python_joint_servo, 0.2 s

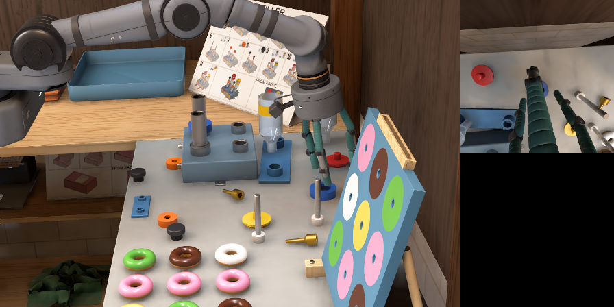R joints 14 -14 72 42 -15 65 -59, 780 -32 61, 19 4 -98, 63 -77 9, 81. Torso joints 802. Camera 553 -1496 764, 1 91 -41, 100 -3 -4
arm.servo_j([0.249, -0.241, 1.260, 0.726, -0.262, 1.132, -1.026])
arm.gripper.move(0.081)
torso.move(0.802)

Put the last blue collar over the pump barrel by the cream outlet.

arm.servo_j([0.264, -0.265, 1.252, 0.766, -0.255, 1.075, -0.994])
